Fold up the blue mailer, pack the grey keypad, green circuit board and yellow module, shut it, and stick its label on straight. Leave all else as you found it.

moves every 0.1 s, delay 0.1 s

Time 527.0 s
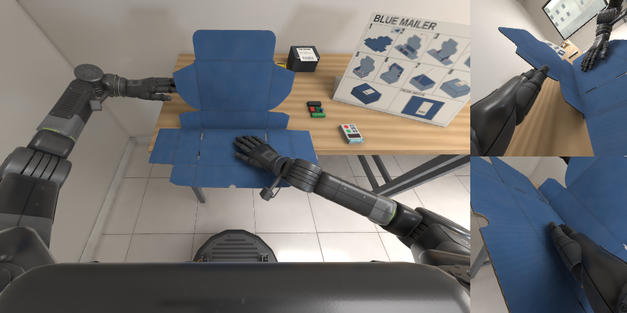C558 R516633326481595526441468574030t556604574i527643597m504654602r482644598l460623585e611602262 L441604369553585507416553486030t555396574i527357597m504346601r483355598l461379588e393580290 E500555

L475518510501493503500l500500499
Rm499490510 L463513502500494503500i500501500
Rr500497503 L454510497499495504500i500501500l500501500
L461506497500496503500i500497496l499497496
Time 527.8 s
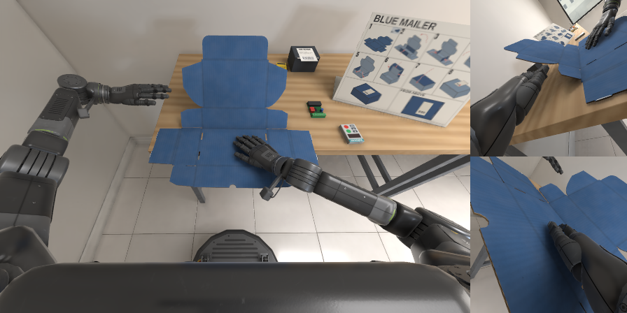C558 R516633326481595526441468574030t556604574i527643597m504654601r482644598l460623585e611602262 L422612373547587513416549477028t555396574i526360601m504346601r483355598l461380589e393578290 E500555

hold
L501502498499501501500e498497498
L501514485498502505500
L502529472498502509500
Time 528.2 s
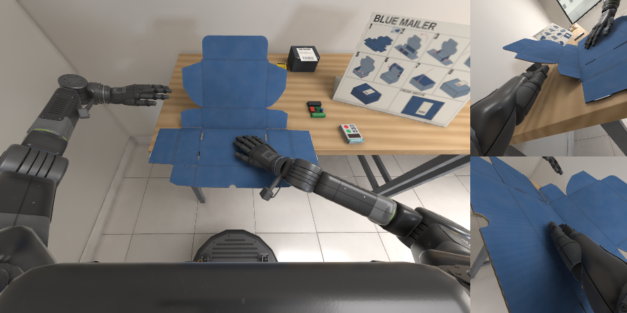C558 R516633326481595526441468574030t556604574i527643597m504654601r482644598l460623585e611602262 L422613372546588513415548477028t555396574i526360601m504346601r483355598l461380589e393578290 E500555

Rm500489510 L505540474497501510500m500501501
L510542486498501509500
Rr501498503 L520531496498501506500
Ri500498503m500489511 L528518496499501503500
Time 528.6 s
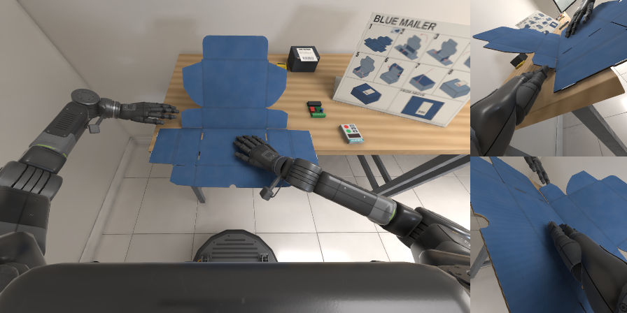C558 R516633326481595525441468574030t556604574i527643597m504653601r482644598l460623585e611602263 L424628364535593509409536477027t555396574i526360601m504347602r483355598l461380589e389583283 E500555

Rm500488512 L529505490500502501500
Rr500498502 L524498483500504500500e492501489
Rr500499502 L518490477
Ri500499502m499489512 L517485473500502500500i501497495
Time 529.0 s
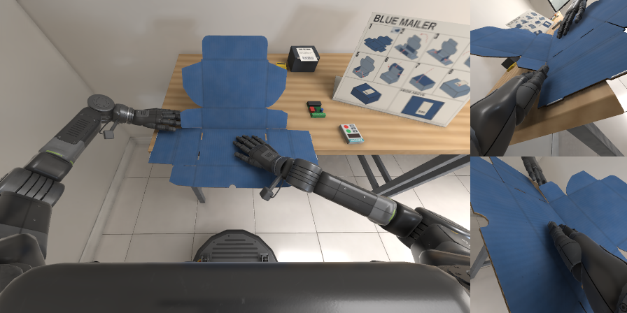C558 R516633326481595525441468574030t556604574i527644597m505654601r483645598l460623585e611602263 L434631359533594507408534480027t555396574i526360601m504347602r483355598l461380589e388586280 E500555

L520483471500499500500i501496495
L523484472500494500500i502496494
Ri500498502m500488512 L528490472500486500500i503496494
Ri500497503r500498502 L532495472500479500500i503496493
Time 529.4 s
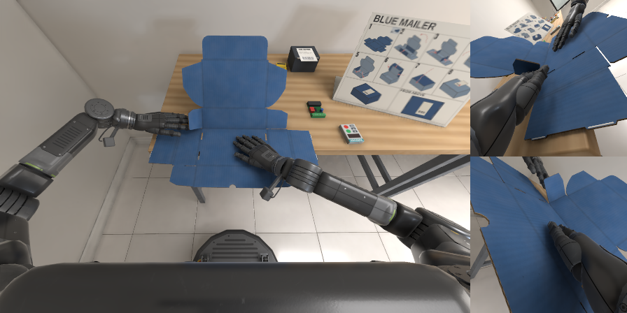C558 R516633326481595526441468574030t556604574i527644597m504654601r482645598l460623585e611602262 L441625348532594509409533475028t555396574i525359600m504347603r483355598l461380588e380584271 E500555

Ri500498502r500499501 L531499476500478499500i501500499m501499499
Rr500498501 L528500482500480499500
Rm500489510r500499501 L525501487500481500500i499501500m502499499
Ri500499500r500498501 L524502489500482500500i500496495m502499499
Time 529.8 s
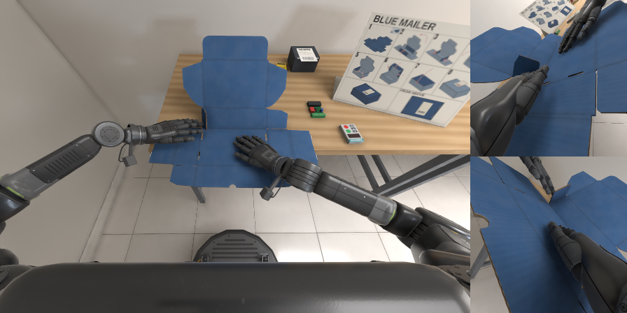C558 R516633326481595526441468574029t556604574i526643598m504653602r482644598l460623585e611602263 L452625340528594518420533450027t555396574i527361602m503347602r483355598l461380588e374580260 E500555

Ri500499500 L525502491501483499500m502499499
Ri500499499 L524503494500484499500m502499499
Ri501499499 L524504496500483500500e520542492
Ri501500498r500500501 L522506499500483501500e527550491
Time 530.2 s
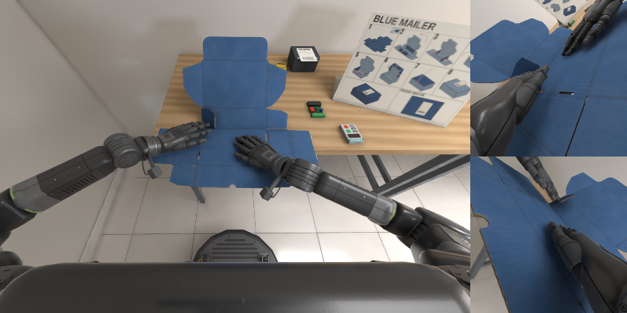C558 R516633326480595525441468574029t556604574i526643598m504653602r482644598l460623585e611602263 L462626337525594524434534433028t555396574i527359600m505346601r483355598l461379588e374583258 E500555

Ri501501497 L520508501500483501500i500501500
Ri501501496r501499502 L505505496500492500500i500497496
Ri501502496 L486500486500504501500
Ri501502495 L469495475500515501500
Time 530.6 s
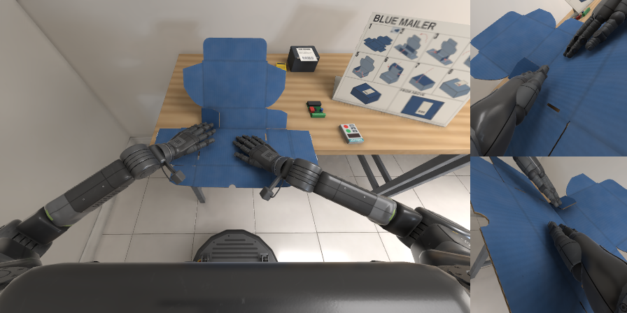C558 R515633326481595525441468574031t556604574i527644595m505654601r483645597l460623585e611602263 L466628335521594528446535424028t555396574i526360602m505345601r483355598l460379588e383598255 E500555

Ri500500499m500488512 L465492469499519501500m500501500
R502504499496501498500i499498503 L467487468499519501500i500501500m499501501
R503499500i499499502r500497503 L472482471498517502500i500497496
R503494501496501498500i499499503m500488512 L480483477498513502500
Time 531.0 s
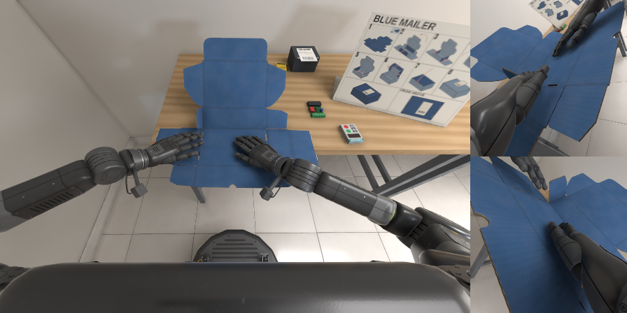C558 R516633326481595525441469574031t556604574i527644595m505654601r483645597l460623585e611602263 L454624322525594522428533439027t555396574i526361602m505346601r483355598l460379588e369575248 E500555

R504489502496502498500i500499502e501492512 L490489488498508501500
R510485502497500499500r499501499 L498496496
R524482503499496500500m498492507r500502498 Li500501500
R538482504501491501500m498495504r500502498 Li501497497
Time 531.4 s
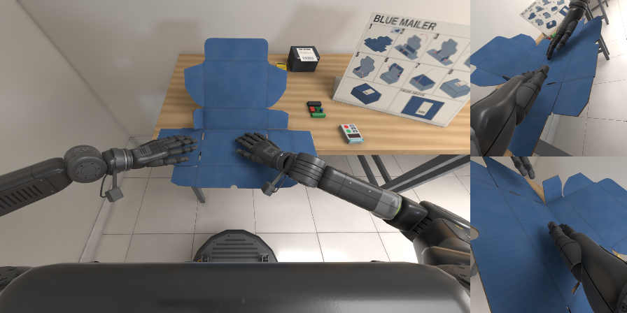C558 R518628326482596523441471576025t556604574i527643597m505644611r482643599l460623585e612599265 L450620317526595518422531446028t555396574i526359600m505346602r483355598l460379588e365562245 E500555

R548484504502488502500m500507494
R553487505503486503500m500509492
R551489506503487504500m501510491e533437481 Li500500499
R542491507502491503500m500505494 Li500500499
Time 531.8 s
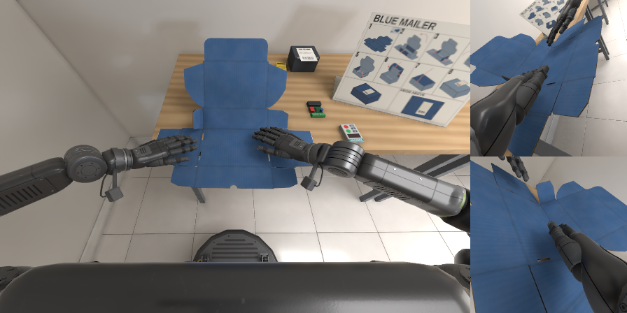C558 R536623328476595522430467563028t556604574i527643597m504649607r483645598l460623585e627580259 L450620318526595518422531445029t555396574i527357599m505346602r483355598l460379588e364562245 E500555

R533494506501494503500 Li500500499
R528496505501494502500m500502497 Li500497496
R529496506501494502500m500503496
R532496507501494502500m500503496e504497486 L506494504499503502500
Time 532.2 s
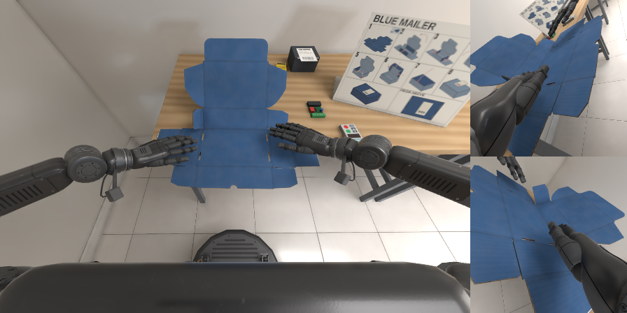C558 R550620330471593522426463556029t556604574i527643597m504651605r483645598l460623585e634564254 L450620318526595518422531445028t555396574i526360601m505346602r483355598l460379588e364562245 E500555

R538496509501493502500e502505485 L518483510498510506500
R543496511501491503500 L528472517497516509500
R545495522502491503500 L538463524496522512500
R543497535501492502500 L547457529494526515500
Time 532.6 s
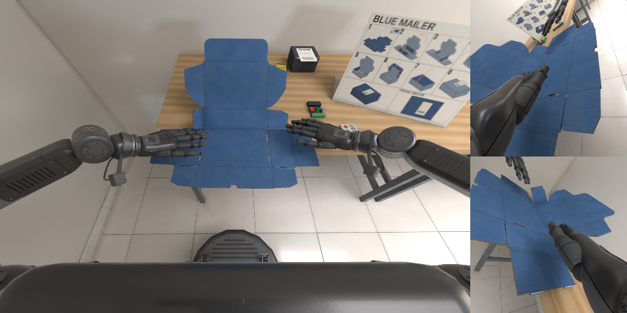C558 R565619334466592520422460548028t556604574i527643597m504651606r483645598l460623585e635564249 L457613322519597512413523457028t555396574i526360601m505346602r483355598l460379588e367569253 E500555

R537499548500493500500 L551455530494526516500
R532500554500495499500 L547459527495524515500
R520500540500497499500 L532472517497516510500
R508499517
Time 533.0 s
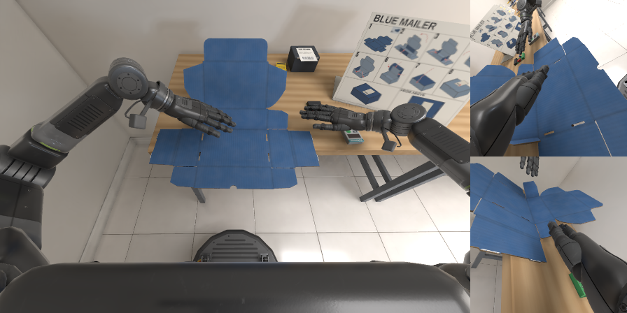C558 R579618352463591518418459540028t556604574i527643597m504651606r483645598l460623585e629573259 L475597332501600500401502488028t555396574i526360601m505346602r483355598l460379588e387575286 E500555

R500498501 L500497498
hold
R499499498500500500500
hold
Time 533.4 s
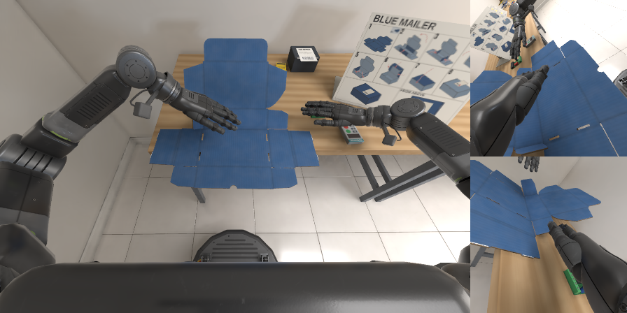C558 R580618354464591518418459540028t556604574i527643597m504651606r483645598l460623585e628575263 L476596333500600500400500491028t555396574i526360601m505346602r483355598l460379588e393574293 E500555

hold
hold
L499499498
R498498499 L498499497
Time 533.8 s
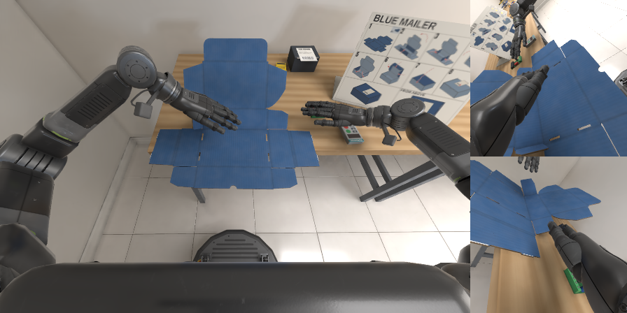C558 R580618354463591518418459540028t556604574i527643597m504651606r483645598l460623585e627575263 L476596333500600500400500491028t555396574i526360601m505346602r483355598l460379588e393574292 E500555

R498498499
hold
L498499499
hold
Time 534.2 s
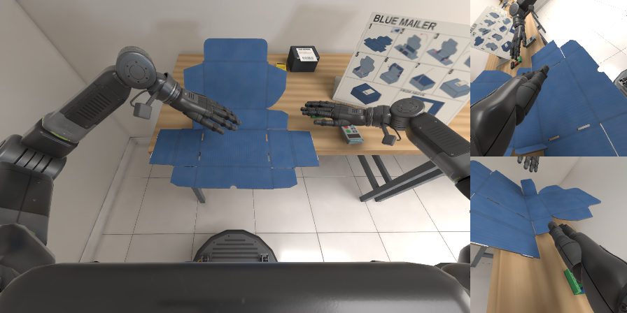C558 R579618354463591518418459540028t556604574i527643597m504651606r483645598l460623585e627575263 L476596333500600500400500491028t555396574i526360601m505346602r483355598l460379588e392574292 E500555

hold
B497501500
B486503498
L499499498 B472506495
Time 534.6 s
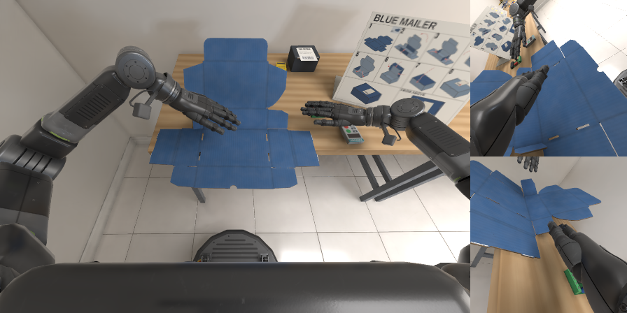C558 R579619354463591517418459540028t556604574i527643597m504651606r483645598l460623585e627575263 L476596332500600500400500491028t555396574i526360601m505346602r483355598l460379588e392574291 E500555

B462509493
B462509494
B472506496
hold
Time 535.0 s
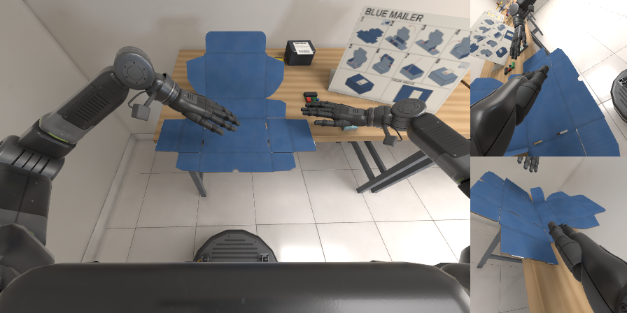C557 R580617354463591518418459540028t556604574i527643597m504651606r483645598l460623585e628575266 L476595332500600501400500491028t555396574i526360601m505346602r483355598l460379588e392574295 E500555

hold
hold
hold
hold
